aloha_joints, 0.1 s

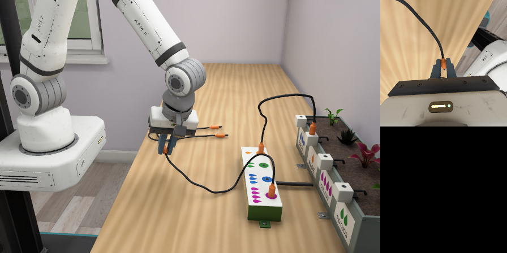R joints 20 23 119 10 59 -133, 423 -94 72, -27 26 -93, -93 -31 19, 12. Torso joints 382. Base. Camera 544 -823 464, -7 91 -41, 100 8 0
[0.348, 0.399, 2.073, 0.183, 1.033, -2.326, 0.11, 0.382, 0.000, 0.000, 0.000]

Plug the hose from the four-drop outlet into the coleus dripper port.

[0.368, 0.432, 1.995, 0.218, 1.125, -2.155, 0.00, 0.382, 0.000, 0.000, 0.000]
